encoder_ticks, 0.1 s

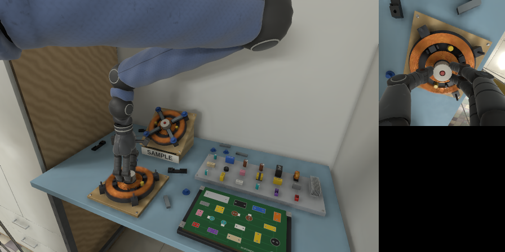R joints 92 33 -120 128 -67 -16 -24, 515 -163 69, 0 0 -100, -90 -43 0, 32, tips 0 -28 176, 15 25 178, -15 26 178. Torso joints 854. Base. Camera 87 -697 583, 76 48 -44, 54 -84 1
3092,2423,682,3506,1285,1863,1779,32,0,-28,176,15,25,178,-15,26,178,854,0,0,2048

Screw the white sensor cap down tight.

3076,2430,698,3506,1273,1854,2042,17,0,-14,171,15,14,175,-15,15,175,856,0,0,2048
